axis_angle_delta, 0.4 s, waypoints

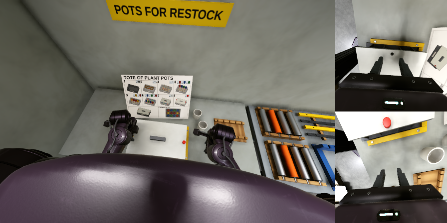R 299 -177 115, 0 0 -100, 99 -13 0, 34. L 314 229 112, 0 0 -100, 100 0 0, 45. Base. Camera 119 8 753, 50 7 -86, 13 -99 0

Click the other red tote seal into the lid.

right position: 0.0 -0.1 0.0; rotation: 0.99 0.10 -0.03 0.2
left position: 0.0 -0.1 0.0; rotation: 0.99 0.16 0.00 0.2
base: -0.9 5.0 0.0
